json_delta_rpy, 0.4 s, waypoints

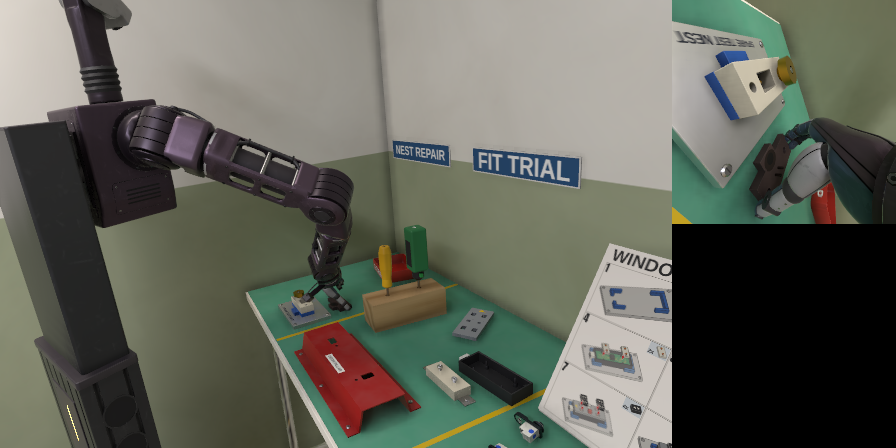R 468 -153 12, 45 -15 -88, 38 92 4, 75, tips 12 -4 105, 20 83 105, 5 83 105, -8 34 52, -17 33 47. Base. Camera -308 -937 549, 68 67 -28, 67 -73 -11

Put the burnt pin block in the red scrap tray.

{"arm": {"position": {"x": 1.4, "y": -0.1, "z": 21.3}, "rotation": {"roll": -0.1, "pitch": 0.1, "yaw": 0.0}, "grip": 0.72, "thumb": {"thumb_x": 1.3, "thumb_y": 20.0, "thumb_z": 2.5}, "index": {"index_x": -0.6, "index_y": -10.8, "index_z": 1.5}, "middle": {"middle_x": 0.2, "middle_y": -7.9, "middle_z": 0.6}, "ring": {"ring_x": -0.5, "ring_y": 0.0, "ring_z": -2.2}, "little": {"little_x": 0.0, "little_y": 0.0, "little_z": -2.2}}, "base": {"forward": 0.1, "left": 0.2, "turn_left": 0.0}}
